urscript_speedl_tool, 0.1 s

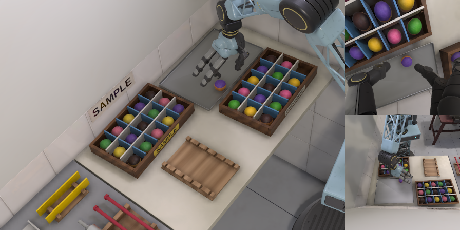R 36 1402 1355, -9 99 -5, -88 -10 -46, 63, tips 0 -44 176, 30 125 157, 0 42 178, -30 124 157. Base. Camera 1508, -10 77 63, 99 13 0

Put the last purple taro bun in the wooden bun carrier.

speedl(in_tool([-0.058, 0.071, 0.111, 0.02, 0.05, -0.18]), a=5)
rq_move(148)
set_thumb([0.000, 0.000, 0.000])
set_index([0.000, 0.000, 0.000])
set_middle([0.000, 0.000, 0.000])
set_ring([0.000, 0.000, 0.000])
set_base([0.000, 0.000, 0.00])
